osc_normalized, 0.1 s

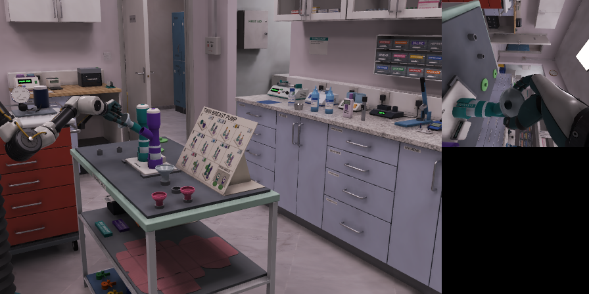R 574 -367 225, 74 -37 -57, 57 79 23, 69, tips 15 7 124, 24 90 126, 6 91 125, -10 43 56, -22 42 51. Base. Camera -872 -1688 613, 84 48 -26, 49 -87 0

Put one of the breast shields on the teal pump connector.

[0.001, 0.003, -0.002, 0.000, 0.000, 0.000, -0.12, 0.000, 0.000, 0.000, 0.000, 0.000, 0.000, 0.000, 0.000, 0.000, 0.000, 0.000, 0.000, 0.000, 0.000, 0.000, 0.000, 0.000, 0.000]
